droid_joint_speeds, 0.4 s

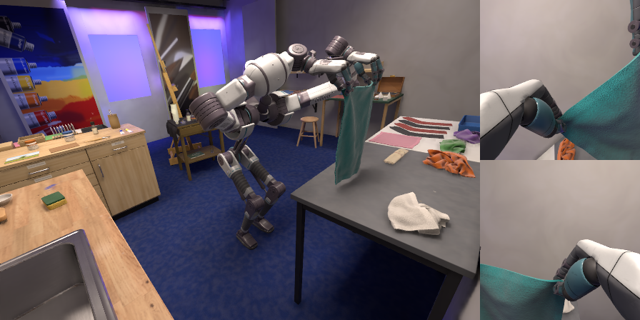R joints 152 49 -75 121 68 -78 90, 696 -60 1267, 38 40 -83, 93 -15 35, 0, tips 21 45 154, 30 65 156, 4 60 155. L joints 147 49 -66 118 63 -99 54, 698 185 1267, 38 16 -91, -93 7 -37, 0, tips 21 -48 155, 25 -66 155, 6 -62 155. Torso joints 280. Base. Camera 1131 -998 1407, -72 57 -41, 65 76 -8

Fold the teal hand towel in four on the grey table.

[0.00, -0.01, 0.00, -0.01, 0.00, 0.00, 0.00, 1.00, 0.000, 0.000, 0.000, 0.000, 0.000, 0.000, 0.000, 0.000, 0.000, -0.01, 0.01, 0.00, 0.00, 0.00, 0.01, -0.01, 1.00, 0.000, 0.000, 0.000, 0.000, 0.000, 0.000, 0.000, 0.000, 0.000, 0.000, -0.053, -0.158, 0.002]
